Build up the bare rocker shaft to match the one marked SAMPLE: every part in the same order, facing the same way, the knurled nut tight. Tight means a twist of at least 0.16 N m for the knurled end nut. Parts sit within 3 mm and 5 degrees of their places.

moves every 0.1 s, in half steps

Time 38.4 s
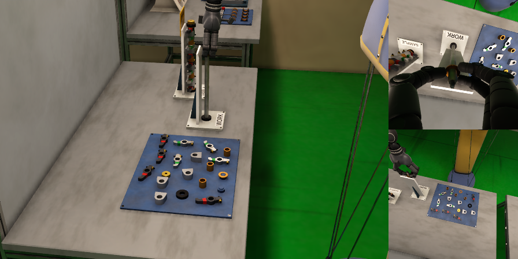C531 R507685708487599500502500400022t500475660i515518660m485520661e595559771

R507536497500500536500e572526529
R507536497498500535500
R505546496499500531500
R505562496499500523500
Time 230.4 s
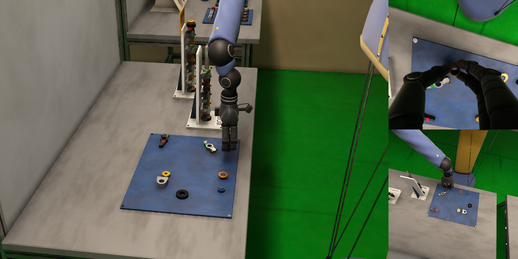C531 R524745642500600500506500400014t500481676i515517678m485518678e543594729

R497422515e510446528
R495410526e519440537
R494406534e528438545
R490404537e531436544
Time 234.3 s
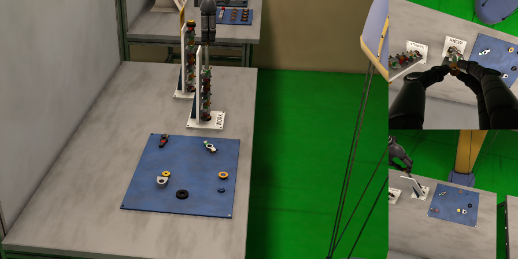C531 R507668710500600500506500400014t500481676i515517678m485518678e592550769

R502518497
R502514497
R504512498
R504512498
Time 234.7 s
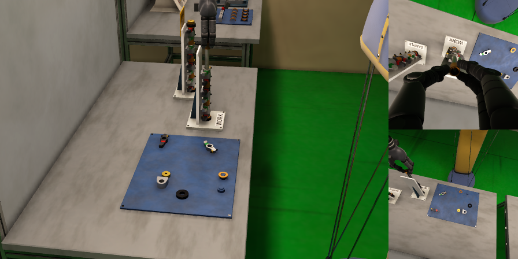C531 R507672709500600500506500400014t500481676i515517678m485518678e591552769

R503512499
hold
hold
hold
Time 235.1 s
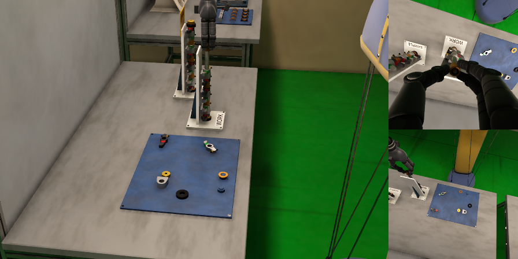C531 R507674709500600500506500400014t500482676i515517678m485518678e591553769

R502508497e496502499
R502522497e492504497
R502536497e489510495
R501544498
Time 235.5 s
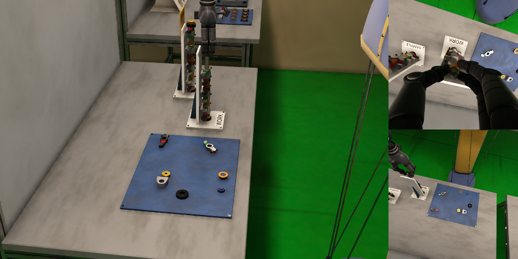C531 R507680709500600500506500400014t500481676i515517678m485518678e589554768

R501546498
R504548498
R504540498
R502530497
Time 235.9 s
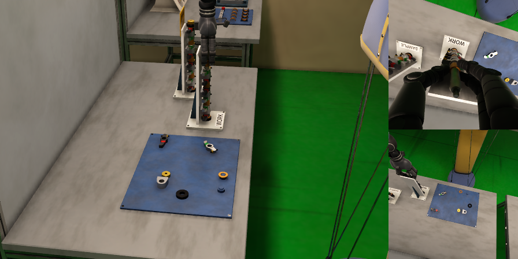C531 R507690709500600500506500400014t500481676i515517678m485518678e586558767

R502518497
R504510498
R502502497
hold
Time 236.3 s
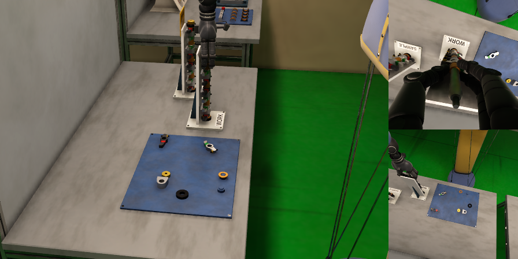C531 R507693709500600500506500400014t500481676i515517677m485518678e586559767

hold
Rt500505498i500497499m500495498
Rt500502500i500499500m500498500
Rt500499500i500501500m500501500
Rt500498500i500502500m500503500
Rt500497500i500504500m500504500
Rt500496500i500505500m500505500
Rt500489500i500511500m500510500
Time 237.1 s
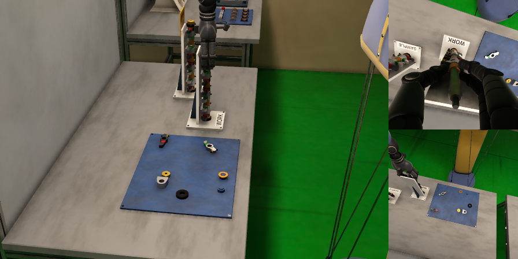C531 R507693709500600500506500400023t500477676i515522678m485523678e586559767

Rt500491500
hold
hold
Rt500499500
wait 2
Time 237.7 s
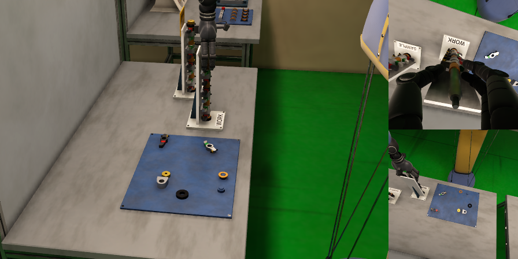C531 R507693709500600500506500400039t500468676i515530678m485530678e586559767

R517492499t500491500i500509500m500509500
R533486500t500483500i500517500m500517500e524494511
R548482500t500479500i500522500m500522500
R555482493500498500500m500516500
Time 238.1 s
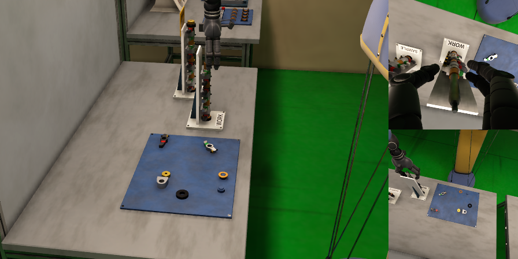C531 R513691710500600500506500400068t500454677i515544678m485544678e591558769

R549504470500492500500i500509500
R533528443500486500500t500497500
R512548424501482498500
R495558417501480498500e420520461
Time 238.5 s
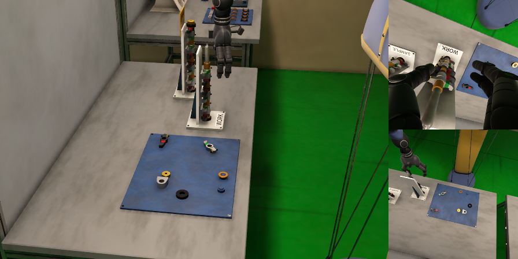C531 R520695702499600500514500401084t500446676i515553678m485553678e587561768

R489562416498480499500e418520458
R490560417497480501500
R493560416499480502500
R493558416499474502500
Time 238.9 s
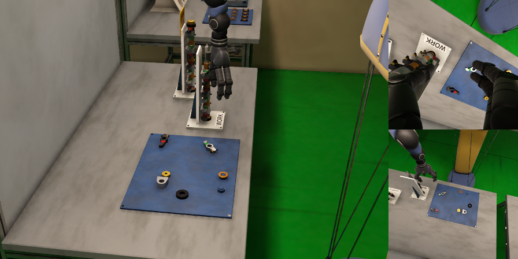C531 R517711681501600500530500405085t500446677i515553678m485553678e568566757

R490556421499460502500e429534444
R490550428499444502500e434522444
R493534450499432502500e466532468
R494518472499426502500e494534491
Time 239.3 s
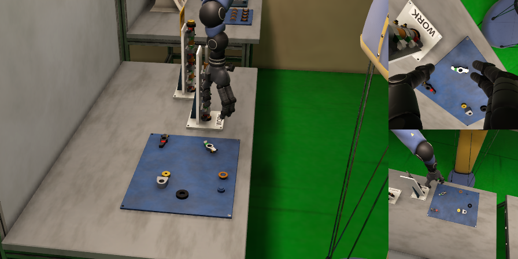C531 R515721667500600501560500420085t500446677i515553678m485553678e555573746

R498510484499424502500e494514494
R498508484500426500500e482502483
R496508485500424500500e482498483
R496508485500424500500e496516495
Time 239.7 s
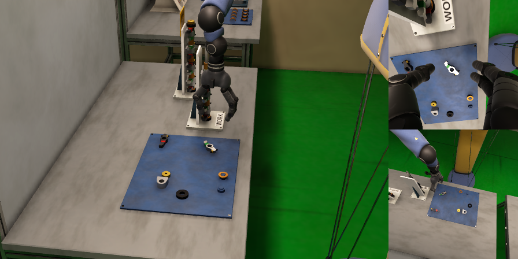C531 R513725664500600500596500472085t500446677i515553678m485553678e551574742

R497508483500424500500e498520496
R498510484500426500500e491508492
R496506485499426502500e486496486
R496508485500424500500e493510493
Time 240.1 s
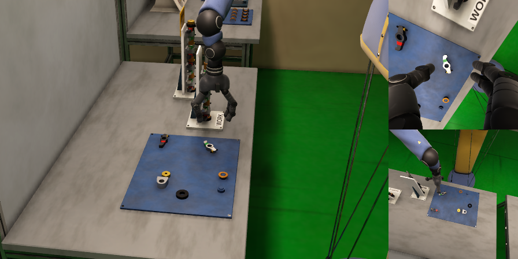C531 R512727661500600500598500522085t500446677i515553678m485553678e549576740

R497508483500422500500e497524493
R498508484500424500500e491510489
R496508485500424500500e482494483
R496508485500424500500e492512490
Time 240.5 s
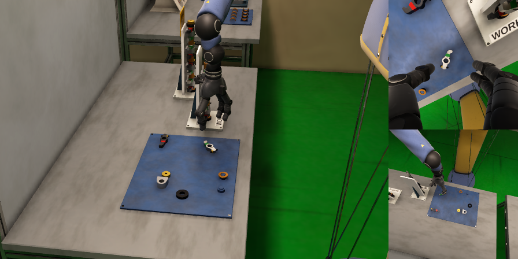C531 R511730658500600500564500577085t500446677i515553678m485553678e546577736

R497508483500424500500e497522493
R498510484500424500500
R496508485499426502500
R496508485499426502500e492506490
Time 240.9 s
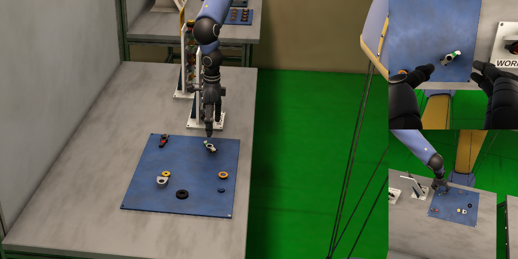C531 R510732654500600500511500599085t500446677i515553678m485553678e544579734

R497508483500424500500e497520493
R497510483500424500500e492514487
R497512486500432500500e485500483
R498516489500442500500e483500479
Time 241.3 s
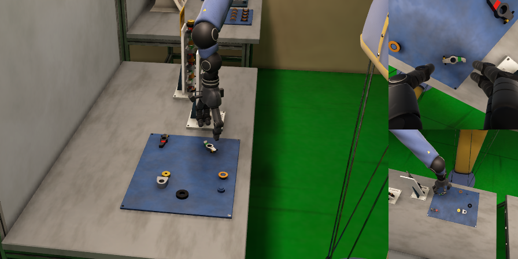C531 R509735651500600500457500590085t500446677i515553678m485553678e541581730

R498528492500458500500e486510481
R499536494499478502500
R504530498500492500500
R504514498
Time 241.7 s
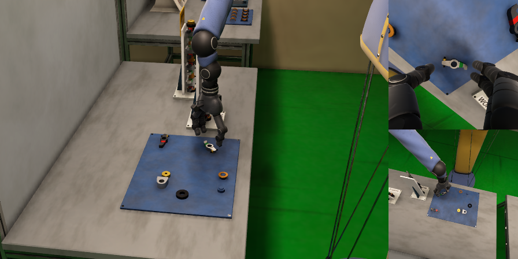C531 R508742651500600500439500579085t500446677i515553678m485553678e539584727

R502504497
hold
hold
hold
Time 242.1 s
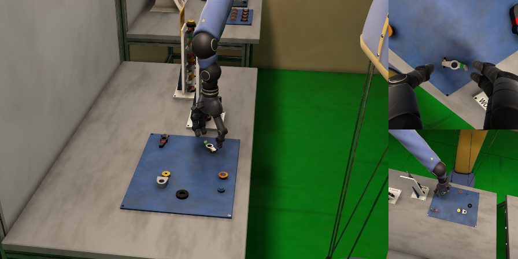C531 R508743650500600500439500579085t500446677i515553678m485553678e539585726

R497510501
R493524503499502502500
R496532502
R499532502502502501500
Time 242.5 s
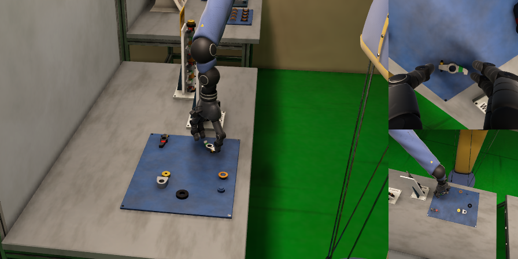C531 R507748651500600500440500580085t500446677i515553678m485553678e539588726

R501524498
R501514498
hold
hold
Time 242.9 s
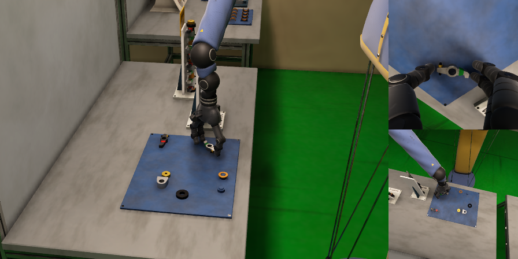C531 R507752651500600500440500580085t500446677i515553678m485553678e538591724

hold
hold
Rt500512500m500490500
Rt500511501m500492501
Rt500508502m500495502
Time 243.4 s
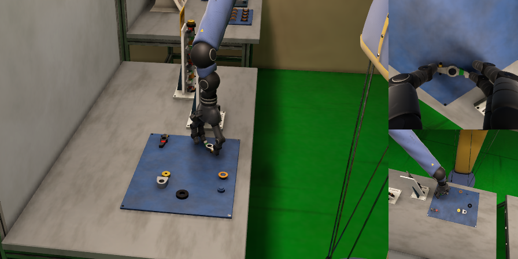C531 R507752651500600500440500580076t500453677i515553678m485549679e538591724

Rt500505503m500495502
Rt500506503m500495502
Rt500506503m500495502
Rt500510501m500494502
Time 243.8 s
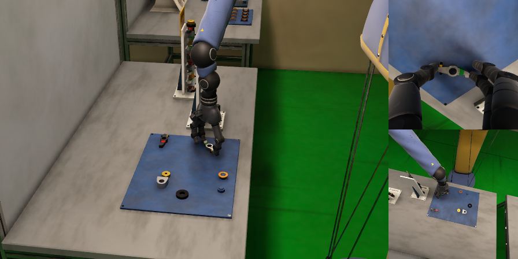C531 R507752651500600500440500580075t500454681i515553678m485549681e538590724

Rm500492501
Rt500509500
R500502500500500500500
hold
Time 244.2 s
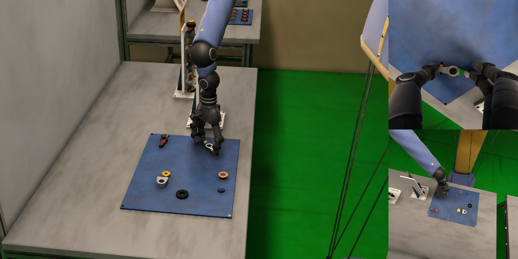C531 R507751651500600500440500580074t500455682i515553678m485550682e538590724

hold
R501492498
R501482498
R501464498500502500500
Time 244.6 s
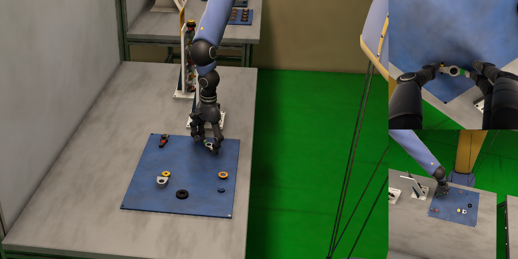C531 R507750651500600500440500580073t500456682i515553678m485551682e539590725

R503446499500508500500
R502430504500526500500
R503424509500548500500
R500422514500564500500e525468535
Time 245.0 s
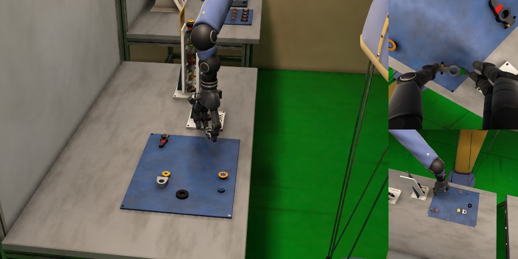C531 R507735653499600500463500593073t500456682i515553678m485551682e542583731

R502428516500574500500e524470533
R500432514501578498500e525480531
R502432516501578498500e528482533
R502432516501576498500e524478528
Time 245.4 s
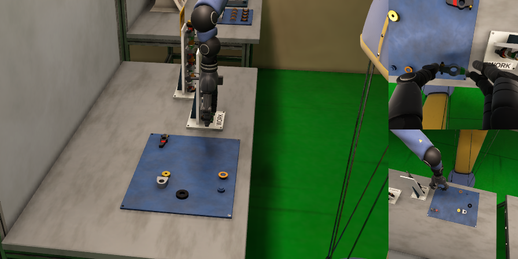C531 R507722656500600500513500599073t500456682i515553678m485551682e548577739

R501432517501578498500
R502432516500578500500
R501432517500578500500
R502432516501578498500
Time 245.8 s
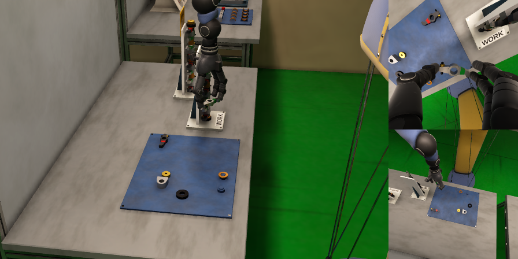C531 R507706661500600499572501570073t500456682i515553678m485551682e555572745

R502432516501578498500e522472522
R502432516501576498500
R502432516501576498500
R500432514503576499500
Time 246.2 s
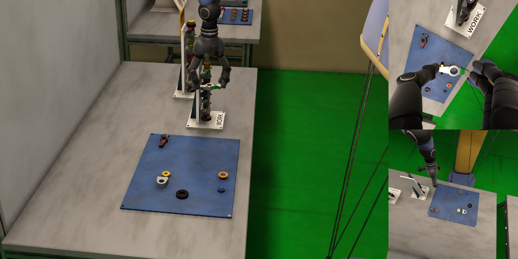C531 R507691665500600500598500518073t500456682i515553678m485551682e560567750

R502432516500578500500
R502432516500578500500e524474521
R501432517501578498500
R502432516501578498500
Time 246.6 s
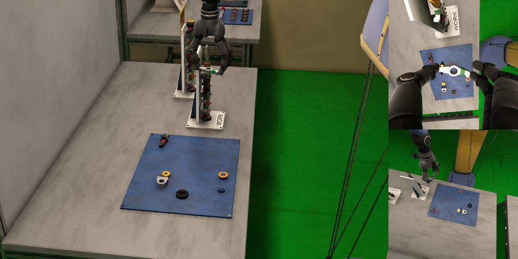C531 R507677669500600500592500460073t500456682i515553678m485551682e565562754

R501434517501578498500
R503436528501578498500e528478519
R502440540500576500500e540478527
R502448562500576500500e553486533
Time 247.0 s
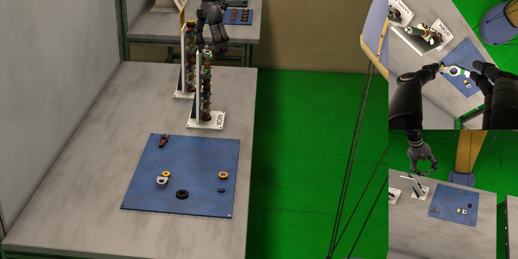C531 R507664677499600500554500416073t500456682i515553678m485551682e572557759

R505458583501574498500e561490535
R505472597501566498500e568476538
R503484600500556500500e566460531
R502496595502550501500e559462527
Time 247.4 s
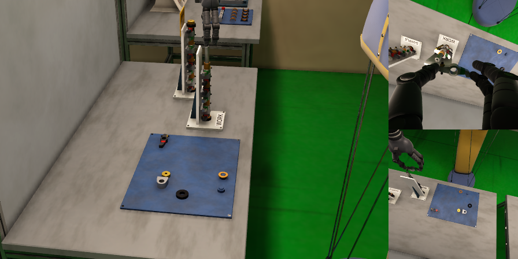C531 R507659696500600499513499401073t500456682i515553678m485551682e586551767

R504506582503542499500e546484521
R503516550501524498500e527504513
R502524518500510500500e508512503
R502520501502502501500
